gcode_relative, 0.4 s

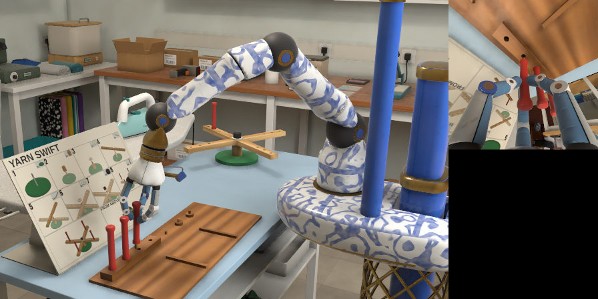R 442 463 899, 18 20 -96, -37 92 12, 10, tips 0 -11 146, 13 7 146, -11 6 146. Base. Camera -320 1474 1465, 44 -85 -30, -89 -46 2

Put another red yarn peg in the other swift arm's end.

G91 G1 X2.7 Y-49.4 Z37.5 A-0.1 B0.2 C-6.2 S0.0
